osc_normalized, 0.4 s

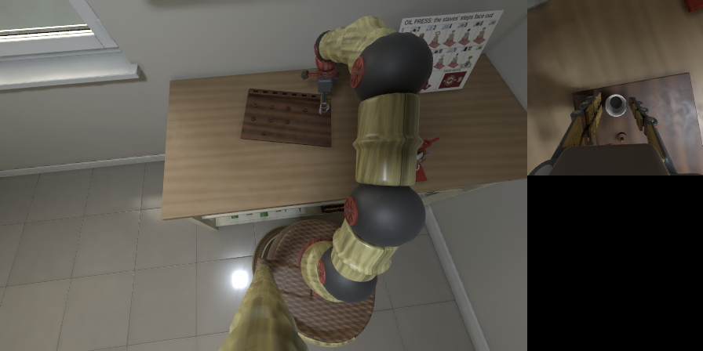R 693 80 49, 0 -24 -97, -100 1 0, 57. Base. Camera 34 206 779, 35 8 -93, 23 -97 0

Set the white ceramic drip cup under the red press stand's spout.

[-0.005, 0.003, -0.002, 0.000, 0.000, 0.000, 0.44, 0.000, 0.000, 0.000]
